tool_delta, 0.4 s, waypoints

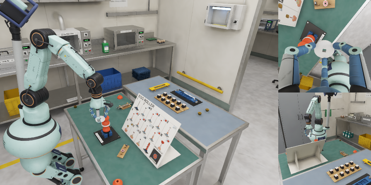R -233 680 912, 1 100 0, -80 1 -59, 53, tips 0 -36 146, 30 17 146, -29 16 146. Base. Camera 902, 1 48 88, 100 -1 0

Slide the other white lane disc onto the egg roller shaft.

R452448453499500540485t500506499i491495497m509495497
